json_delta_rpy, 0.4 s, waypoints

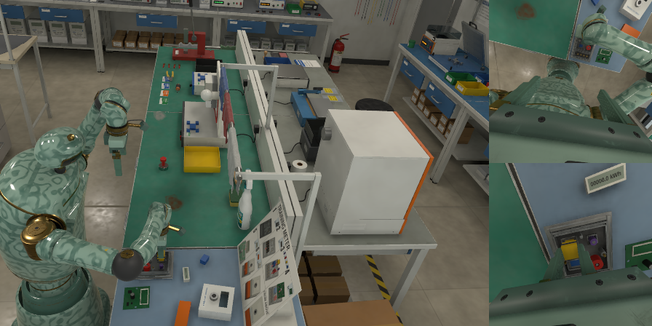R 474 -97 852, 1 1 -100, -1 -100 -1, 27. L 345 -47 1254, 0 0 -100, 0 -100 0, 110. Base. Camera 554 -1221 2107, 15 80 -58, 99 -12 9

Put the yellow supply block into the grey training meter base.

{"right": {"position": {"x": -0.8, "y": 0.2, "z": -7.3}, "rotation": {"roll": 0.0, "pitch": 0.0, "yaw": -0.5}, "grip": 0.19}, "left": {"position": {"x": -0.1, "y": 0.0, "z": 0.0}}, "base": {"forward": 0.0, "left": -0.1, "turn_left": 0.0}}
